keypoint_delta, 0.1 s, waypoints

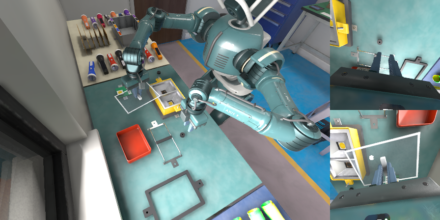R -101 563 509, -1 100 1, -78 0 -62, 12. L 128 555 334, 0 100 0, 44 0 -90, 22. Base. Camera 690, 4 80 60, 100 -5 0

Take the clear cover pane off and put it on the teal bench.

R477548489498500491499500507 L500500499499501500499501500 B501501500
